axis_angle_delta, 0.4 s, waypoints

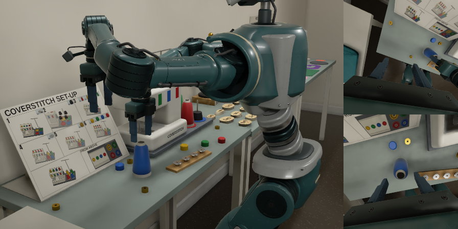R 379 144 143, 1 0 -100, -1 -100 0, 70. L 356 357 304, -1 -1 -100, 16 -99 1, 64. Base. Camera -363 1148 599, 50 -81 -30, -85 -53 0

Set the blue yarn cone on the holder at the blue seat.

right position: 0.1 0.1 -5.9; rotation: 0.88 0.47 0.03 0.2; gripper: 6.0
left position: 0.0 0.0 0.0
